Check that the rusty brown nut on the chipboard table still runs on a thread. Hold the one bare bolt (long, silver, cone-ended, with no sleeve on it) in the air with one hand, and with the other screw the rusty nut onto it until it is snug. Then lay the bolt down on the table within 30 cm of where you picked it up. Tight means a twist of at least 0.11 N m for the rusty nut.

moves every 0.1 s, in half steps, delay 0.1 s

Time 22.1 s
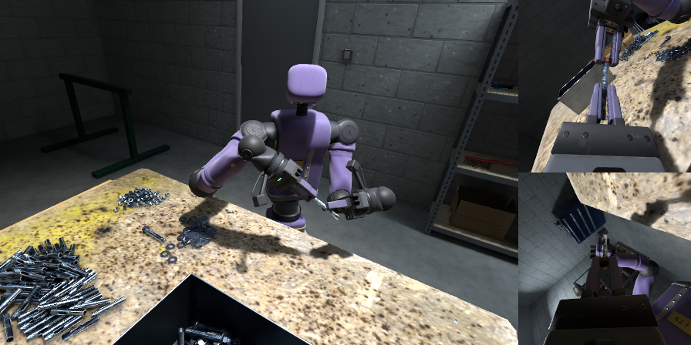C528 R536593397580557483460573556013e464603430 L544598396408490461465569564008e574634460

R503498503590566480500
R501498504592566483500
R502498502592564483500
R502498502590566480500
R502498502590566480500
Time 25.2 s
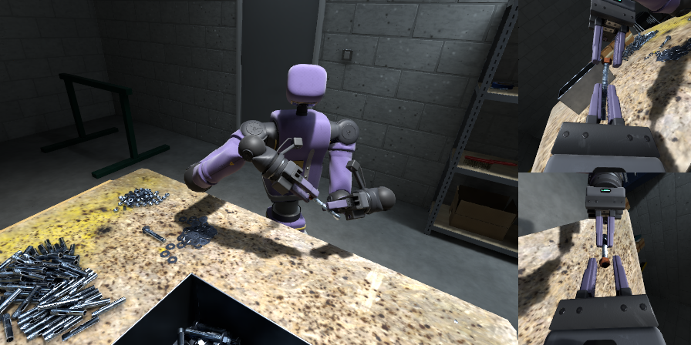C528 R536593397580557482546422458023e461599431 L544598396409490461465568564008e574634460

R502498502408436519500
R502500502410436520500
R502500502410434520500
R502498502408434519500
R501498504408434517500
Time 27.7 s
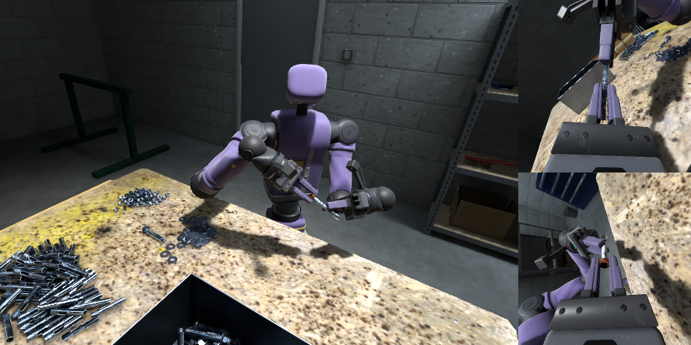C528 R536593397580557483442567454013e465604429 L544598396409490461465568564008e574634460

R501498504590564482500
R502498502590564482500
R502498502592566481500
R502498502592566481500
R501498504590564480500
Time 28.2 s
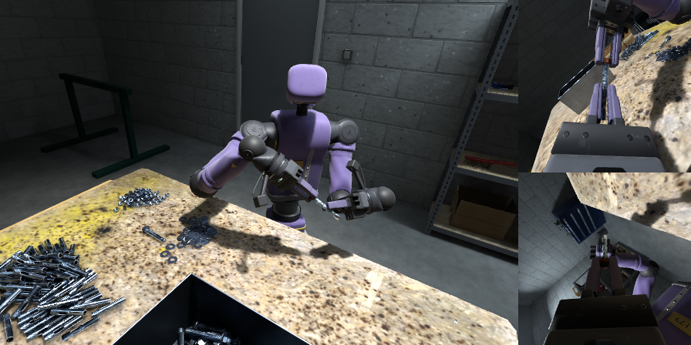C528 R536593397580557483460573556013e465603430 L544598396409490461465568564008e574634460

R502498502590566480500
R502498502592566483500
R502498502592564483500e496492499
R502498502590564480500
R501498504590566480500
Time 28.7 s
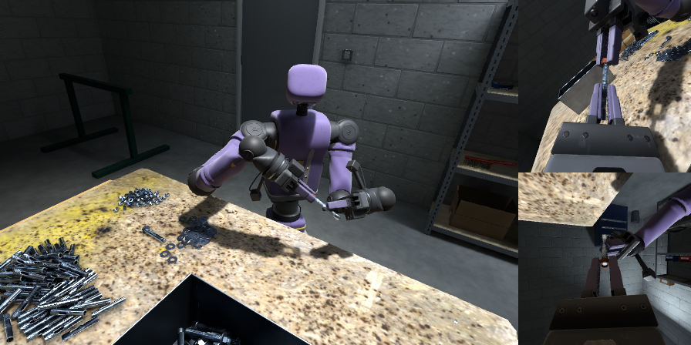C528 R536593397580557483521500598013e464602430 L544598396409490461465568564008e574634460

R502498502592566481500
R502498502592566481500
R502498502590566482500
R502498502590566482500
R502498502590566480500
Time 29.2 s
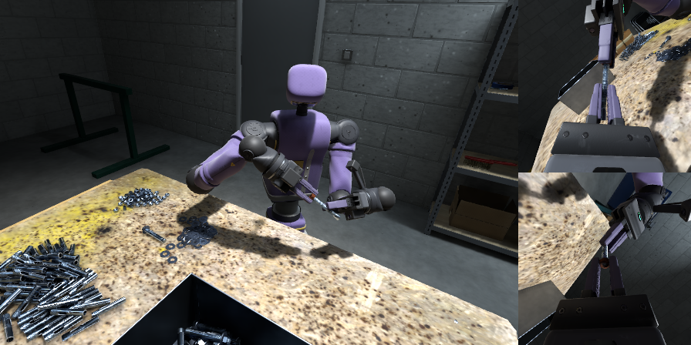C528 R536593397580557483560428535013e462601430 L544598396409490461465568564008e574634460

R502498502590566480500
R502498502592566481500
R502498502592566481500
R502498502590566480500
R502498502590566480500
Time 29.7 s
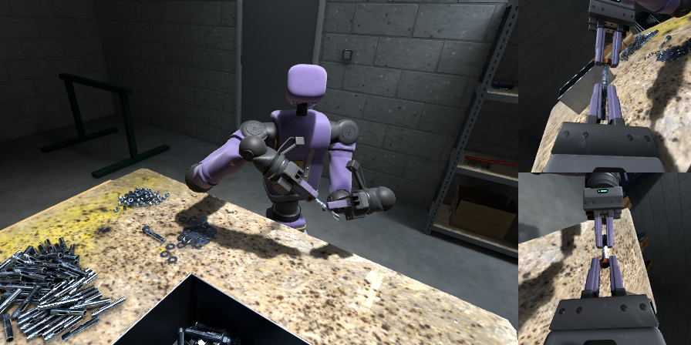C528 R536593397580557483534433434013e462599430 L544598396409490461465568564008e574634460

R502498502583560483500
R502498502552538488500
R502498502517514495500
hold
hold
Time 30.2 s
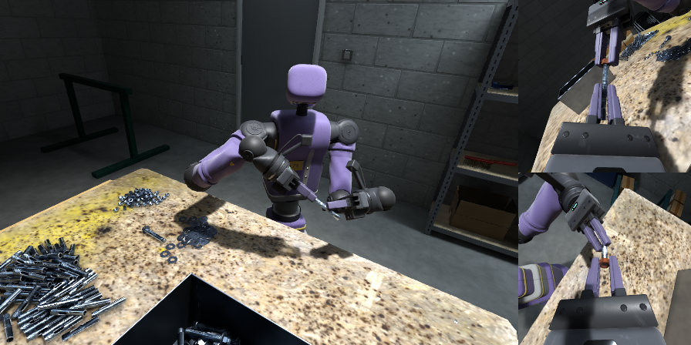C528 R536593397580557483499473404013e461599431 L544598396409490461465568564008e574634460

R502498502498500500510
hold
hold
R501500504
R501500504493496503500
R501498504461472508500
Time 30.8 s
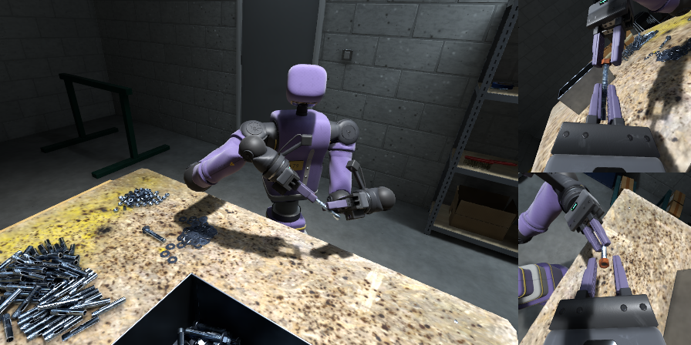C528 R536593397580557483499472404023e461599431 L544598396409490461465568564008e574634460

R502498502427448515500
R502498502412438518500
R502498502408434519500
R501498504408434519500
R501498504408434517500
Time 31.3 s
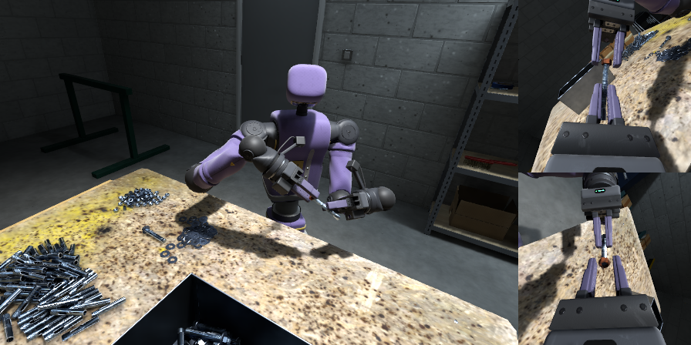C528 R536593397580557482542425448023e462600430 L544598396409490461465568564008e574634460

R502500502408434517500
R502500502408436519500
R501498504408436519500
R501498504408434519500
R502498502408434519500
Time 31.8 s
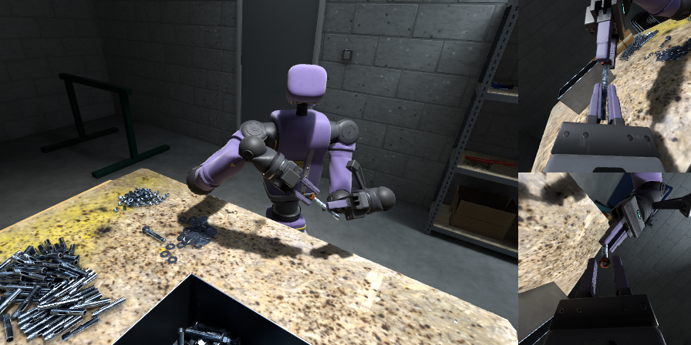C528 R536593397580557482557435550023e463601430 L544598396409490461465568564008e574634460

R503498503408436519500
R503500503408436519500
R501500504408436519500
R499498504408436517500
R502498502408434517500
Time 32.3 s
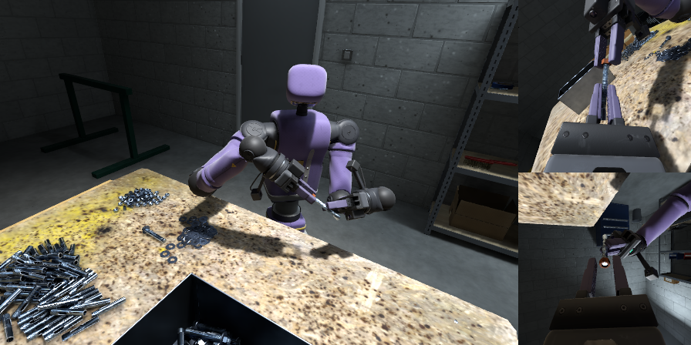C528 R536593397580557482511515598023e464602430 L544598396409490461465568564008e574634460

R502498502408434519500
R502498502408436519500
R501498504408436519500
R501498504408436519500
R502500502408436517500
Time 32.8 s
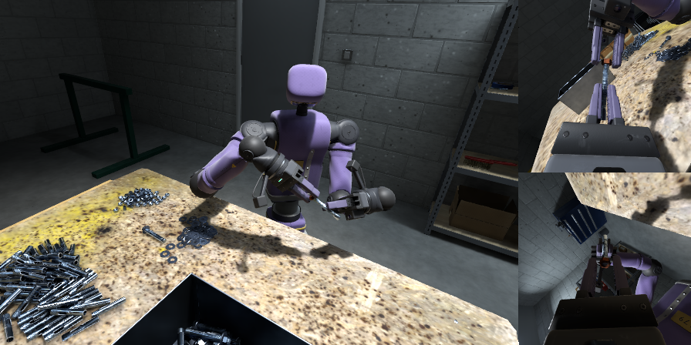C528 R536593397580557483453579540023e465603429 L544598396409490461465568564008e574634460

R502500502408436517500
R502498502408436519500
R501498504414440519477
R501498504448462512500
R502498502483486503500
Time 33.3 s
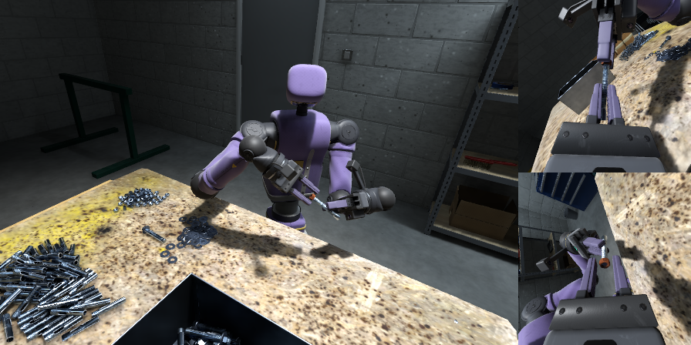C528 R536593397580557482445559441023e466604429 L544598396409490461465568564008e574634460

hold
R501498504506506499500
R501498504539528492500
R503500503573552485500
R502500502588562482500
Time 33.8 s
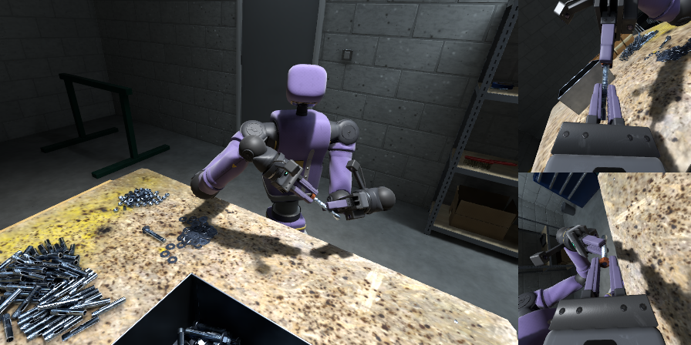C528 R536593397580557483444563446013e465604429 L544598396409490461465568564008e574634460

R502498502592566483500
R502498502592566483500
R503498503590566480500e496494501
R502498502590566480500
R502498502592566481500
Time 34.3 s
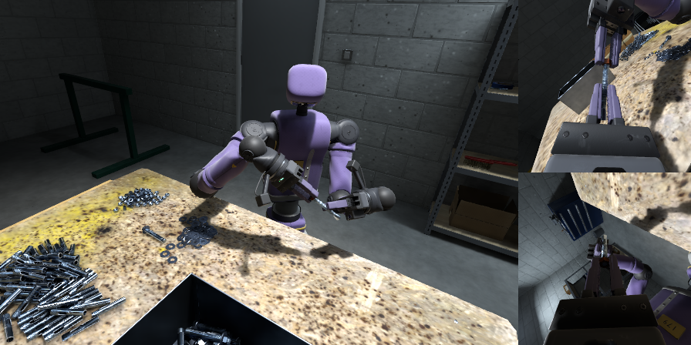C528 R536593397580557483455577546013e464603430 L544598396409490461465569564008e574634460

R502498502592564483500
R503498503590564482500
R503498503590566480500
R502498502592566481500
R502498502592566481500
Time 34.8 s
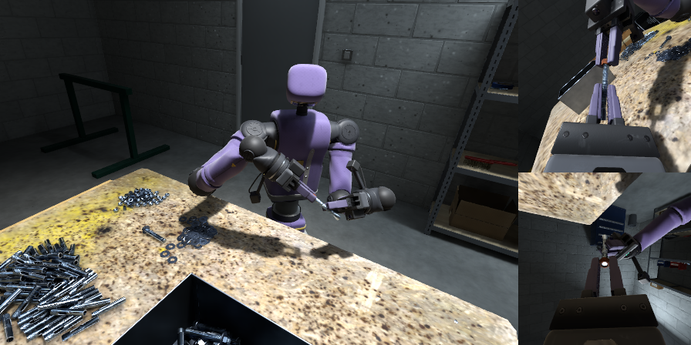C528 R537593397580557483515509598013e464602430 L544598396409490461465568564008e574634460

R502498502590566480500
R502500502590566480500
R502500502590566480500
R503498503592564483500
R503498503592564483500
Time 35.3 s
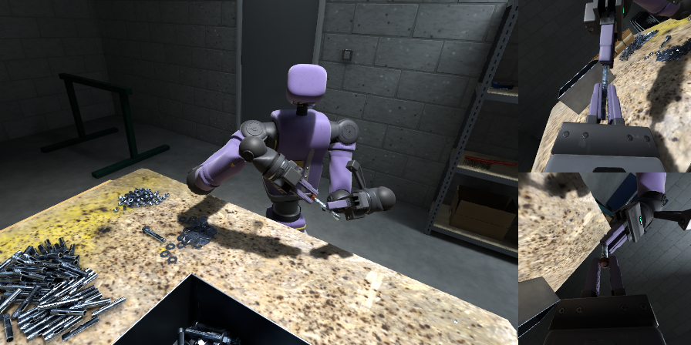C528 R536593397580557482558432544013e463601430 L544598396409491461465568564008e574634460

R502498502590566480500
R502498502590566480500
R502498502590566480500
R502498502592566481500
R502498502592566481500
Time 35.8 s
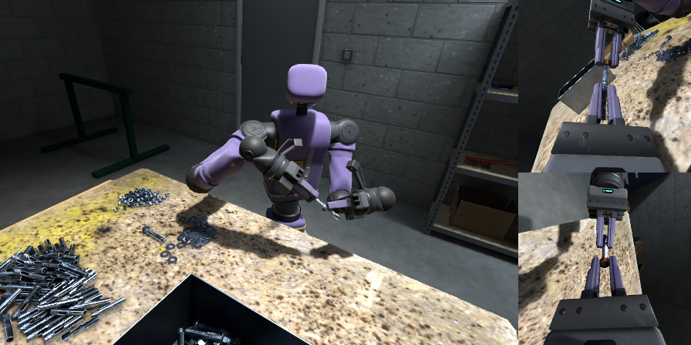C528 R537593397580557483539428443013e462600430 L544598396409490460465568564008e574634460

R503498503583562483500
R503498503552538488500
R502498502517514495500
hold
hold
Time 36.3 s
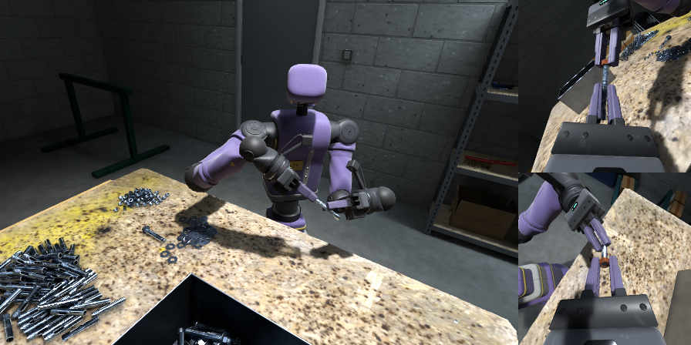C528 R537593397580557483499473404013e461599431 L544598396409490461465568564008e574634460

R502498502498500500510
hold
hold
hold
R501500504494496501500
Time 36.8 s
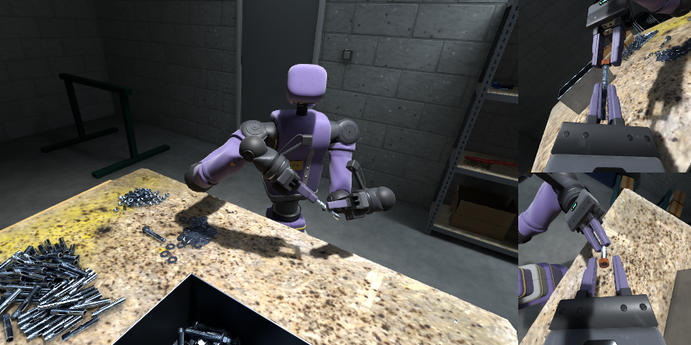C528 R537593397580557482499472404023e461599431 L544598396409490461465568564008e574634460

R501500504461472508500
R502498502425448515500
R502498502410438518500
R503500505410434520500
R503500505410434520500
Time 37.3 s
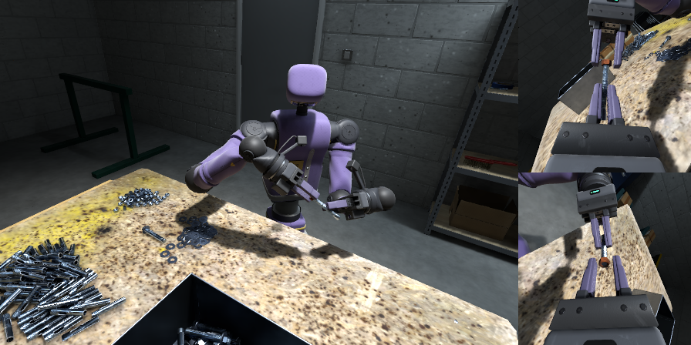C528 R537593397580557482537429440023e462600431 L544598396409490461465568564008e574634460

R502498502408436519500
R500498502408436519500
R502498502408434519500
R502498502408434519500
R501498504408434519500
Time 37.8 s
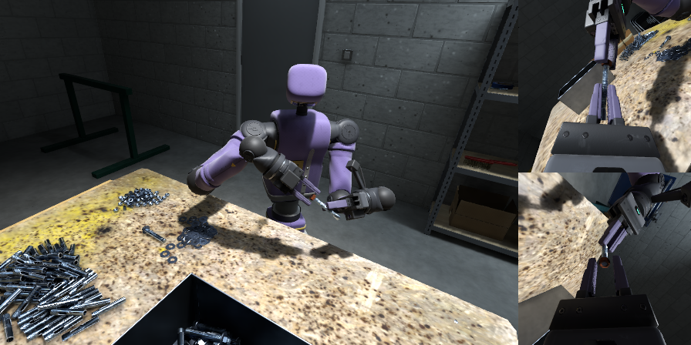C528 R537593397580557482559430541023e463601430 L544598396409490461465568564008e574634460

R501500504408436517500
R502500502408436517500
R502498502410436520500
R501498504410436520500
R501498504408434519500
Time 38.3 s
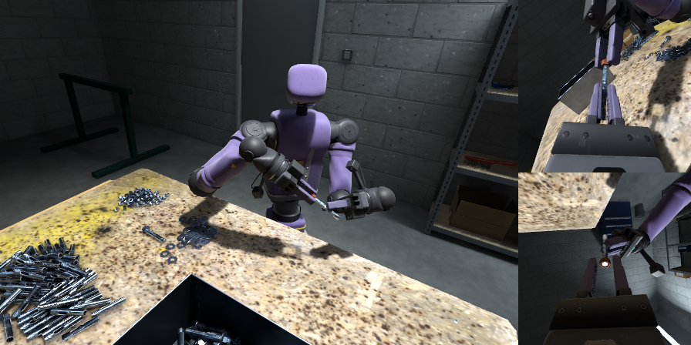C528 R537593397580557483517506598023e464602430 L544598396409490461465568564008e574634460

R502498502408434519500
R502498502408436519500
R502498502408436517500
R501498504408436517500
R501500504408436519500
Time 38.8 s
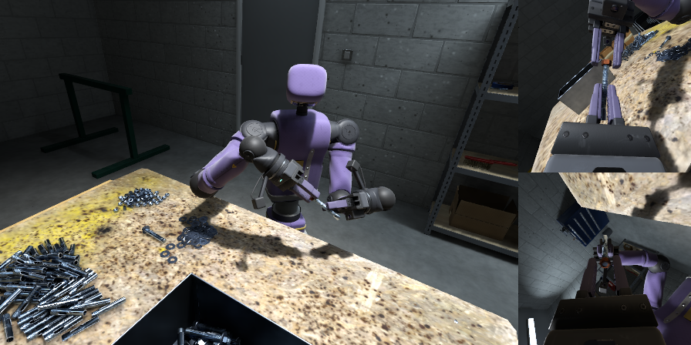C528 R537593397580557483457575550023e465603429 L544598396409490461465568564008e574634460

R502500502408434519500
R502498502408434519500
R501498504408434517500
R503500505415440517477
R503500503447462511500
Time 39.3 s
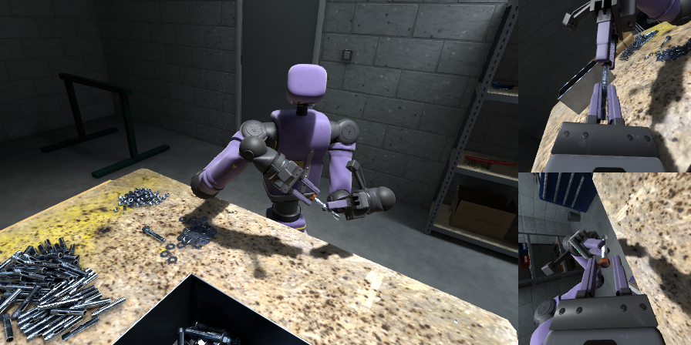C528 R537593397580557483443564448023e466604429 L544598396409490461465568564008e574634460

R502498502
R500498502496498499500
R499498504505506497500
R501498504539528492500
R502498502575552485500
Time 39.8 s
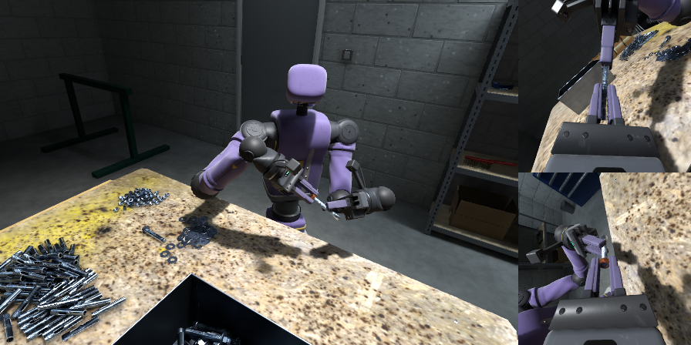C528 R537593397580557482446558439013e466604429 L544598396408491461466569564008e574634460

R502498502590564482500
R502498502592566483500
R501498504590566482500e496492499
R501498504590566480500
R502498502592566481500
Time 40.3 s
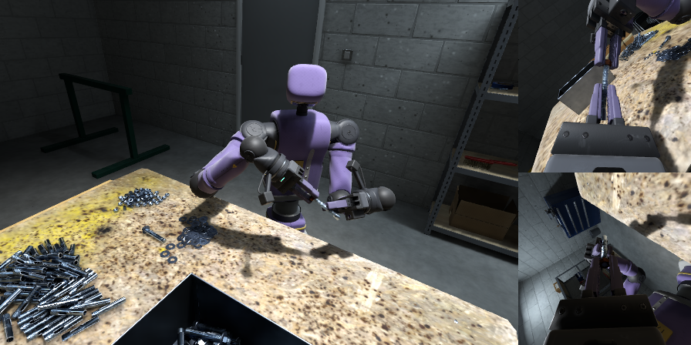C528 R537593397580557482451579537013e465603429 L544598396408490461466569564008e574634460

R502498502592564481500
R502498502590564480500
R502498502590566482500
R502498502592566483500
R502498502592566481500
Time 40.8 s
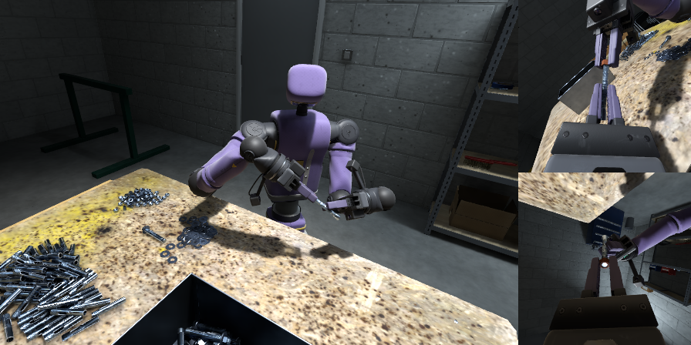C528 R537593397580557483508518598013e464602430 L544598396409490461465568564008e574634460

R502498502590566480500
R501498504590566480500
R501498504592566481500
R502498502592564481500
R502498502590564480500
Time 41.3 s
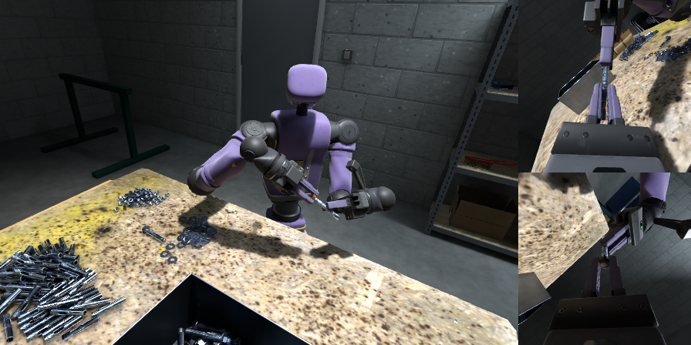C528 R537593397580557483557437553013e463602430 L544598396408490461465569564008e574634460

R502498502590566482500
R502498502592566481500
R502498502592566481500
R502498502590566480500
R502498502590566480500e493492503
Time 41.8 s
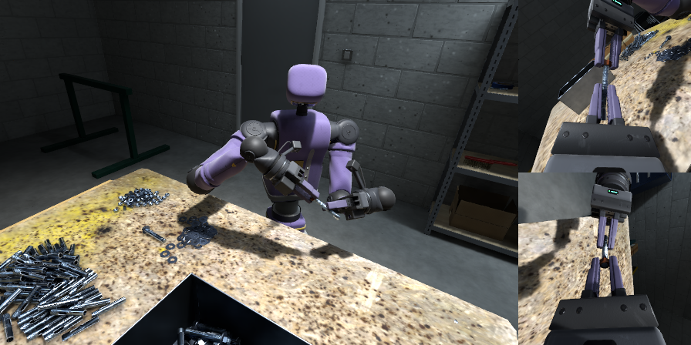C528 R537593397580558483544424451013e463600430 L544598396409490461465568564008e574634460

R501498504590566480500
R501498504583560483500
R502498502552538488500
R502498502517514495500
hold
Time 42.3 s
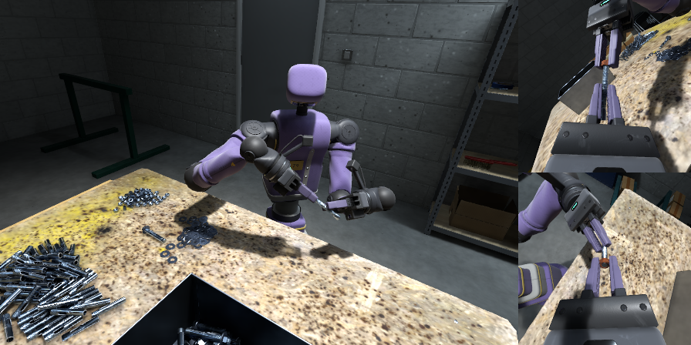C528 R537593397580557483499472404013e461599431 L544598396409490461465568564008e574634460

hold
R500498502500500500510
hold
hold
hold
R503498505492496500500
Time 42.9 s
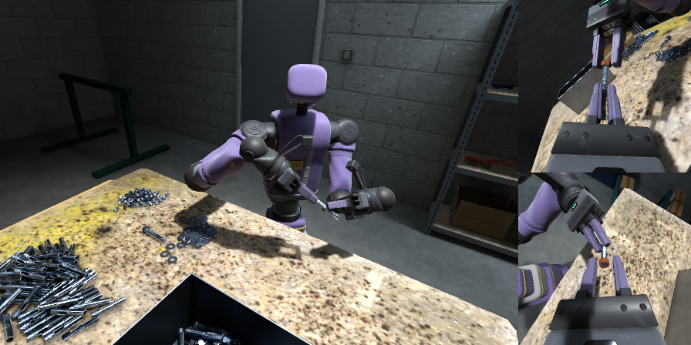C528 R537593397580557483499473404023e461599431 L544598396409490461465568564008e574634460

R503498505460472508500
R502498502427448515500
R502500502412438518500
R501500504408434519500
R501498504408434519500
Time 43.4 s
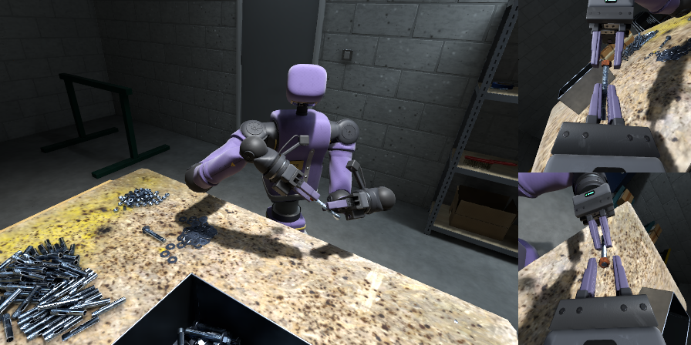C528 R537593397580557482531435431023e462600431 L544598396409490461465568564008e574634460

R502498502408434519500
R502498502408436519500
R502498502408436519500
R502500502408434519500
R501500504408434519500
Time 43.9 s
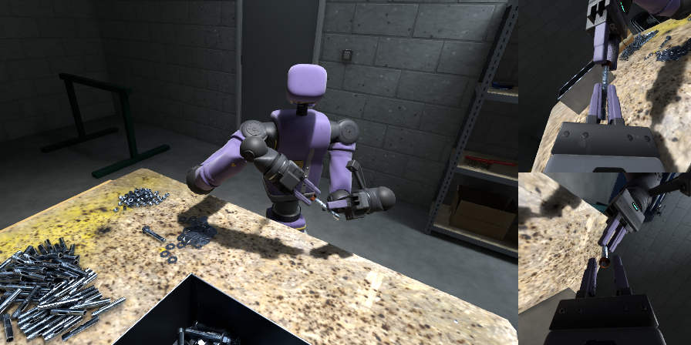C528 R537593397580557482560426531023e463601430 L544598396409490461465568564008e574634460

R501498504408434519500
R502498502408436519500
R502498502408436517500
R501498504410436520500
R501498504408436519500
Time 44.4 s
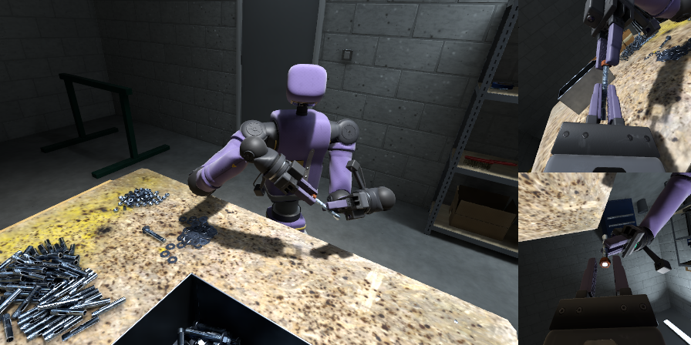C528 R537593397580557482523497597023e464602430 L544598396409490461465568564008e574634460

R502498502408434519500
R502500502408434519500
R502498502408436517500
R501498504408436517500
R501498504408434519500
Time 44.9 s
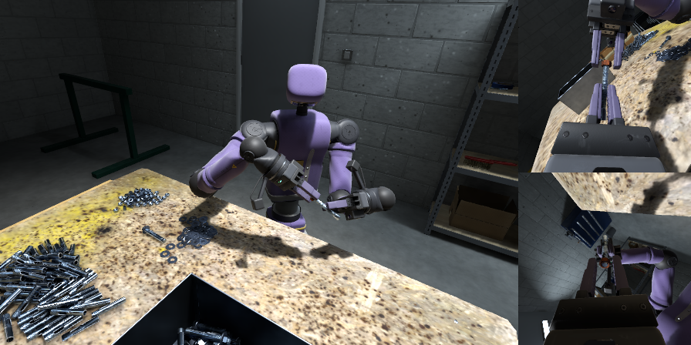C528 R537593397580557483462571559023e465603430 L544598396409490461465568564008e574634460

R502500502408436519500
R502498502408436517500
R501498504408434519500
R501500504414440519477
R502500502447462511500
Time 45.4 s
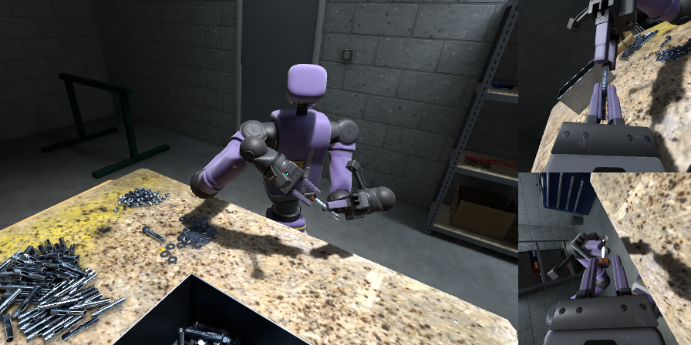C528 R537593397580557483442569457023e465604429 L544598396409490461465568564008e574634460

R502498502
R502498502498498500500
hold
hold
R501498504506506499500
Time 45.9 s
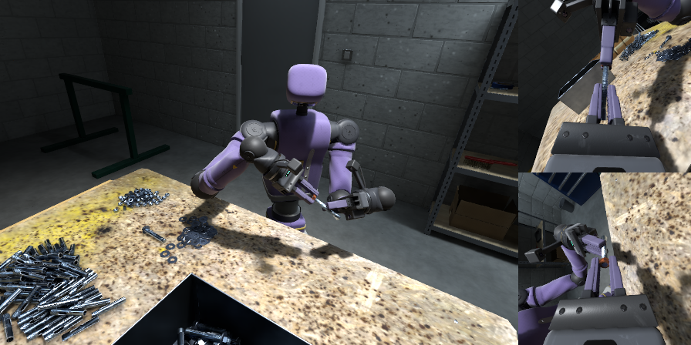C528 R537593397580557483448553433013e466604429 L544598396409491460465568564008e574634460

R503498505539528492500
R503498503573552485500
R502498502588562482500
R502498502590564480500
R501498504592566481500
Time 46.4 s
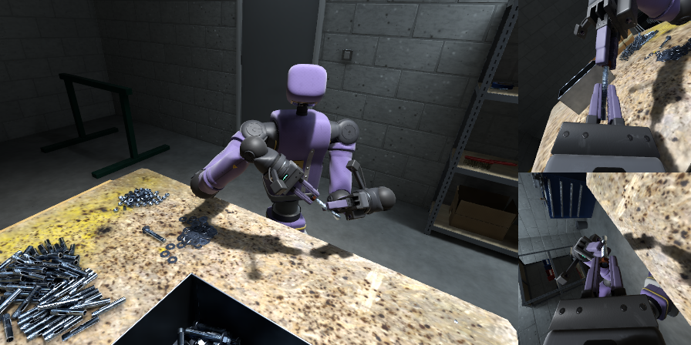C528 R537593397580557483441581494013e465604429 L544598396409490461465568564008e574634460

R501498504592566483500
R503498503590566482500
R503498503590566480500
R502498502592566481500
R502498502592564481500
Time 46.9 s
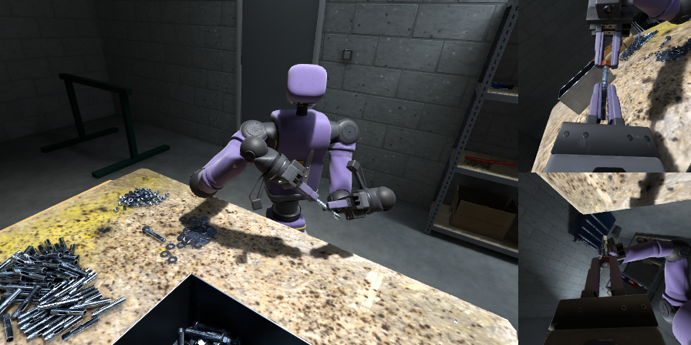C528 R537593397580557482483550585013e465603430 L544598396408490461465569564008e574634460

R502498502590566480500
R502498502590566480500
R502498502592566481500
R503498503592566481500e496492499
R503498503590566480500
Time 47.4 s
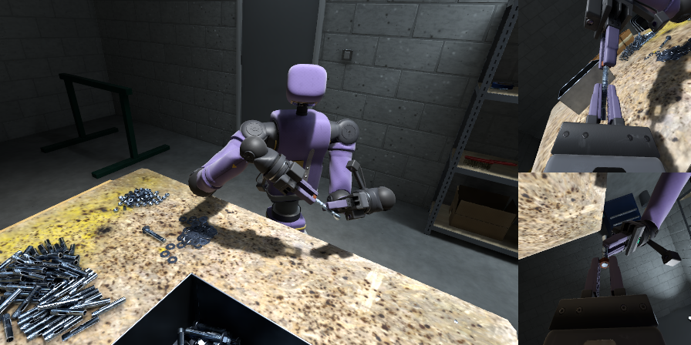C528 R537593397580557483543465583013e464602430 L544598396409490461465568564008e574634460

R502498502590564480500
R502498502592564481500
R502498502592566483500
R502498502590566482500
R502498502590566480500
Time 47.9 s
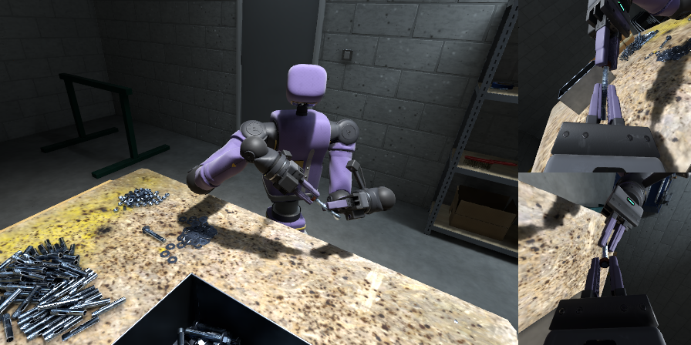C528 R537593397580558483557418493013e463600430 L544598396409490461465568564008e574634460

R502498502592566481500
R502498502590566480500
R502498502590566480500
R502498502583562483500
R502498502551538490500
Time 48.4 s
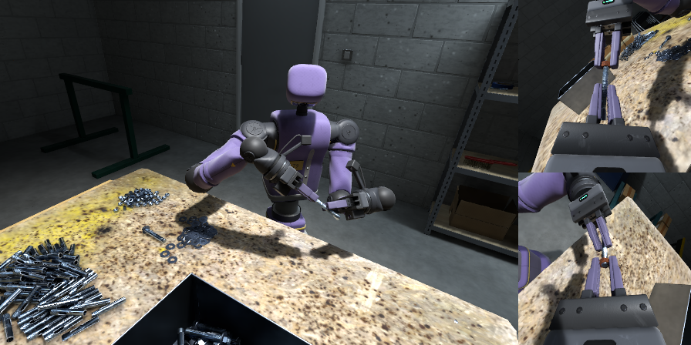C528 R537593397580557483511458410013e462600430 L544598396409491461465569564008e574634460

R502498502517514495500
hold
hold
L501498504500500500512
hold
hold
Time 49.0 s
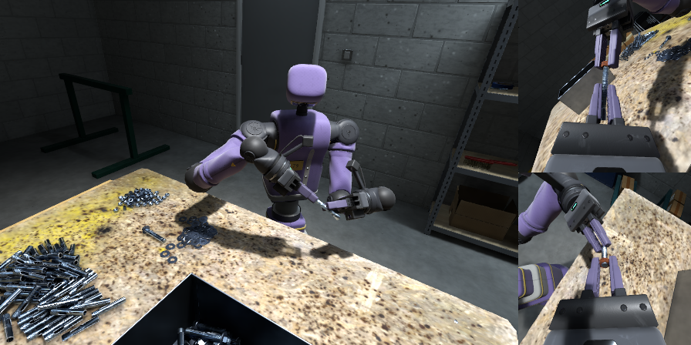C528 R537593397580557483499472404013e462599430 L544598396409491461465569564008e574634460

hold
L503500503
L515508499
L524518495
L528522492
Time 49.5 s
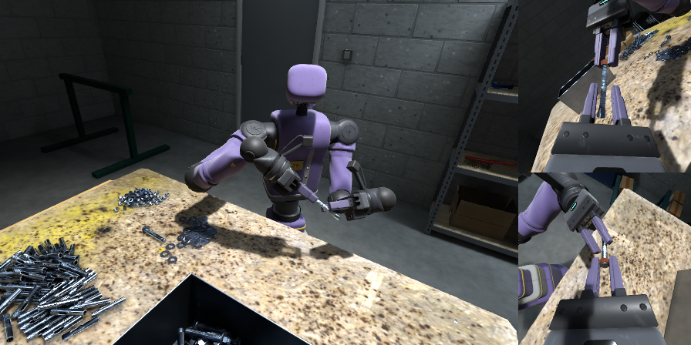C528 R537593397580557482499472404013e462599431 L545599396409491461465568564020e575634460

L530522492
L523516497
L513508499
L506502501
hold
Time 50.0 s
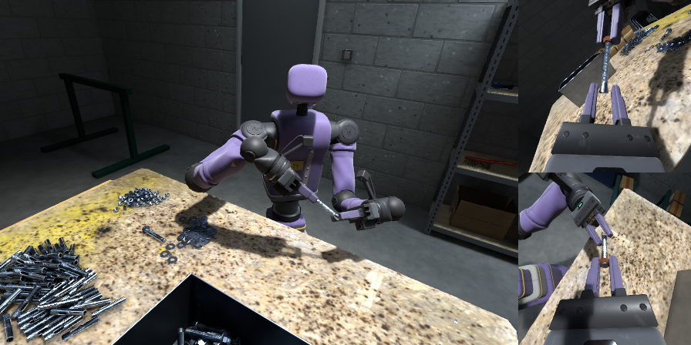C528 R537593397580557482499472404013e462599431 L551604393409490461465568564020e578634460

hold
L502500502500500502480
hold
L502498502500500500500
hold
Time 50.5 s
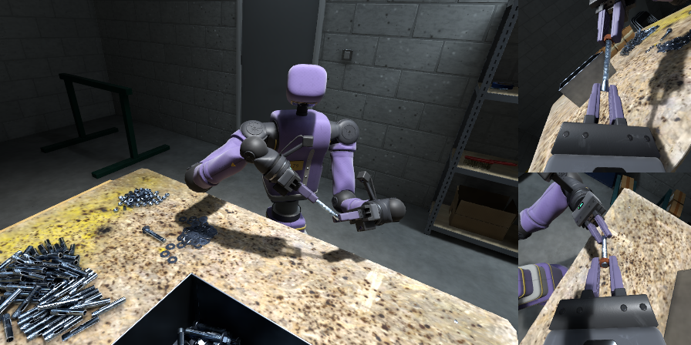C528 R537593397580557482499472404013e462599430 L551604393409490461465568564012e578634460

hold
hold
R501498504500500500510
hold
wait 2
R502500502479484504500
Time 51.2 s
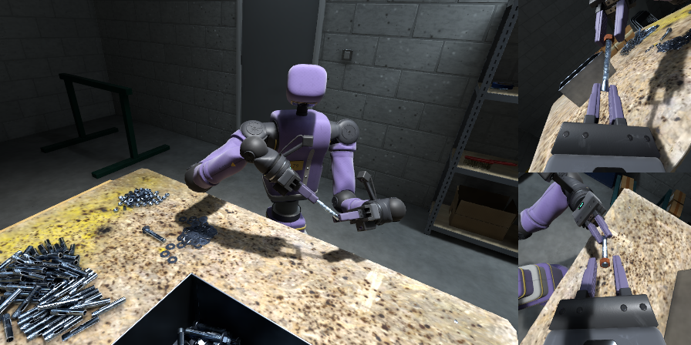C528 R537593397580557482499472404023e461599431 L551604393409490461465568564012e579634460

R502500502442458512500
R501498504417442517500
R503498505408436517500 L501498504
R503498503408434519500
R502498502408436519500
